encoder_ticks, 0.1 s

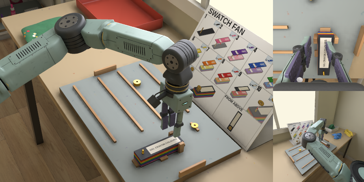R joints 4 107 85 80 74 98 110, 628 -409 89, -1 0 -100, -26 -97 0, 32. Torso joints 552. Base. Camera -49 -916 903, 56 54 -63, 70 -71 1
2092,3264,3015,2954,2888,3162,3297,32,552,0,0,2048

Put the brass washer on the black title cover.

2123,3252,3037,2834,2915,3168,3390,32,552,0,0,2048
